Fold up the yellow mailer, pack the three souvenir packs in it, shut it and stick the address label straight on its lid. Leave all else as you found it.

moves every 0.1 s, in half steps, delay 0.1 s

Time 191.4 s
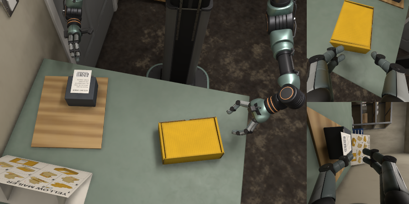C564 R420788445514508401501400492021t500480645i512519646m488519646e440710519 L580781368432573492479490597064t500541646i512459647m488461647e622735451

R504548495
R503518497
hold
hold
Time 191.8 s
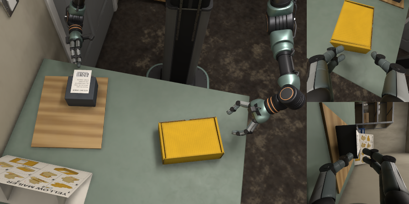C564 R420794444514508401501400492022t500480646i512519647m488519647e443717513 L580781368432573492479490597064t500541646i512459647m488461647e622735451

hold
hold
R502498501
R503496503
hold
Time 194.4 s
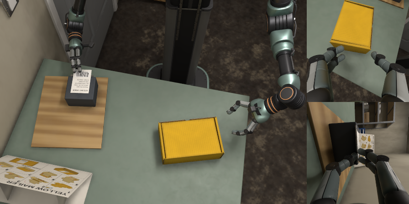C564 R421794434514508401501400492000t500492646i512507648m488508647e443719511 L580781368432573492479490597064t500541646i512459647m488461647e622735451

Rt500503498i500497498
Rt500505498i500495498m500496498
hold
Ri500496499
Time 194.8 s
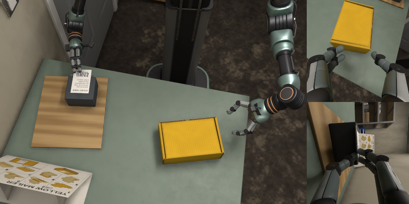C564 R421794434514508401501400492000t500492646i512507647m488507647e443719511 L580781368432573492479490597064t500541646i512459647m488461647e622735451

R502496501m500497499
R502486501
R502472501
R501462503
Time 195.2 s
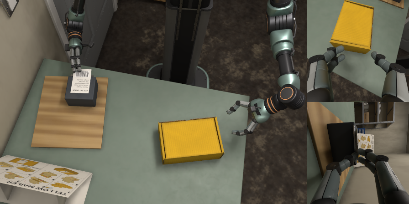C564 R421792433514508401501400492000t500492646i512506647m488507647e441716513 L580781368432573492479490597064t500541646i512459647m488461647e622735451

R501454503
R500446504500502500500
R499444502
R502464501
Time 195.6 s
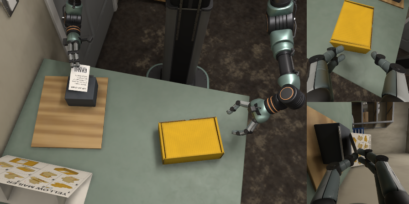C564 R420781434513509401501400491000t500493646i512506647m488507647e435705520 L580781368432573492479490597064t500541646i512459647m488461647e622735451

hold
hold
hold
hold
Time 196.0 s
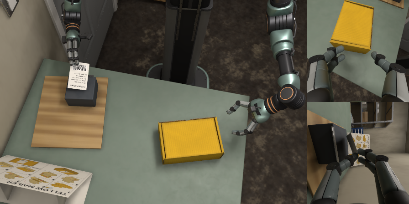C564 R421780434513509401501400491000t500493646i512506647m488507647e434704521 L580781368432573492479490597064t500541646i512459647m488461647e622735451

B500507494
B500519483
B500532472
B500543462
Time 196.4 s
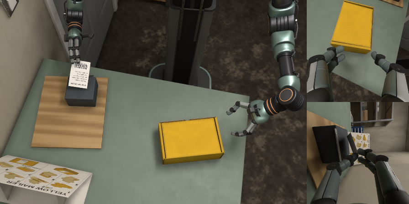C564 R424780439509509401500400491000t500493646i512506647m488507647e443704525 L580781366432573495483491598064t500541646i512459647m488461647e628735447

B501552454
B502559448
B502561446
B502562445
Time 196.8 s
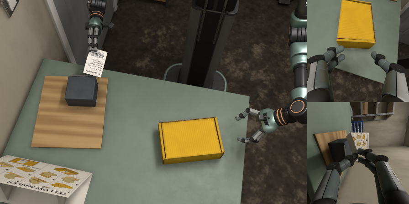C564 R444779454494509401500400491000t500493646i512506647m488507647e474704537 L588781358432573506498490600064t500541646i512459647m488461647e645735432

B502561445
B501553452
B501547458
B501536467
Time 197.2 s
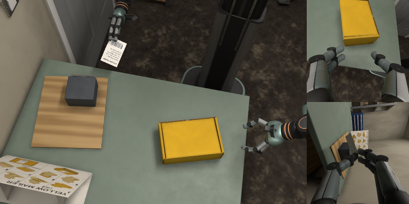C564 R464779466479509403499400492000t500493646i512506647m488507647e506704544 L592781350433573516513490599064t500541646i512459647m488461647e659735415

B500524478
B500511489
hold
hold
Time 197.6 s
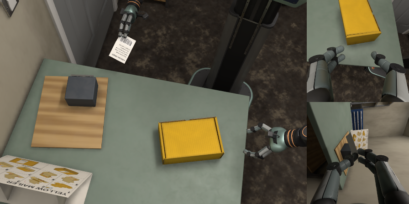C564 R470779469474509404498400492000t500493646i512506647m488507647e515704545 L592781348434573519517490598064t500541646i512459647m488461647e662735409

R497500503
hold
hold
hold
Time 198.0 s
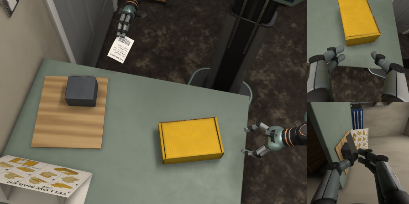C564 R469780470475509404498400492000t500493646i512506647m488507647e514704545 L591781348434573519517490598064t500541646i512459647m488461647e662735410

hold
hold
R518494466502496501500 L488498502499502502500t500498500i500502500m500502500
R539488431503490499500 L478496502498502504500t500497500
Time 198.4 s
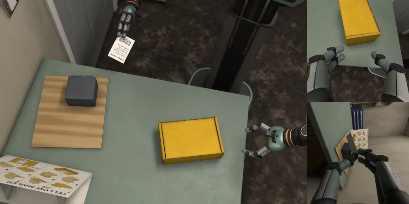C564 R470779467476509403498400491000t500493646i512506647m488507647e514704545 L591781348434573519518491598064t500541646i512460647m488461647e661735410

R546486417503488499500 L474496500498502504500t500492499i500506499m500507499
R548486418504490500500 L474498500500502504500t500495500i500505500m500505500
R547486420504490500500 L476498501500504506500t500495500i500505500m500505500
R546486419504488500500 L475498503498504506500t500495500i500505500m500505500
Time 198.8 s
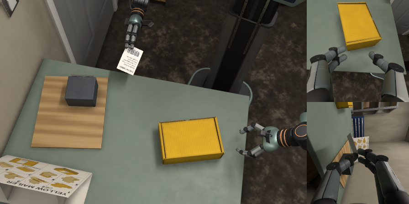C564 R481777448483512402498401488000t500493646i512506647m488507647e516705544 L584781348432570520520492598052t500535645i512465646m488466647e657735409

R546488419504488500500 L475496503498502504500i500505500
R545490421504488500500 L476496501498502504500t500495500i500505500m500505500
R545492421504488500500 L474496500500504506500t500496500i500505500m500504500
R546492419504488500500 L474496500t500495500i500505500m500505500
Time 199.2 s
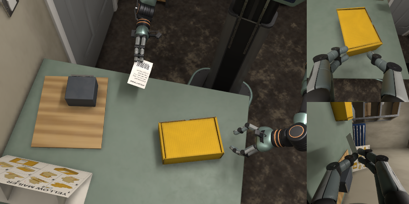C564 R490775430492515401499401485000t500493646i512506647m488507647e521712540 L578780348430568521523493597041t500529645i512470646m488471646e652735408

R546492417505488498500 L473498502498502504500t500496500i500505500m500505500
R546494419505488498500 L475498503498502506500t500495500i500505500m500505500
R545494421503488499500 L476496501498502506500t500496500i500505500m500505500
R547494420504488500500 L475496503500504506500t500495500i500505500m500505500
